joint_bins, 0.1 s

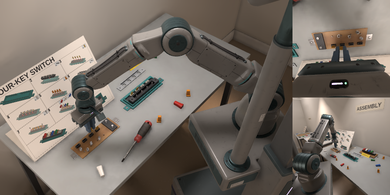R joints -62 52 17 75 -17 55 53, 248 595 53, 0 0 -100, -50 87 0, 11. Torso joints 493. Base. Camera -538 646 1076, 63 -22 -75, -33 -95 1

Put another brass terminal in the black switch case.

136 119 129 141 129 124 123 0 128 128 128 128
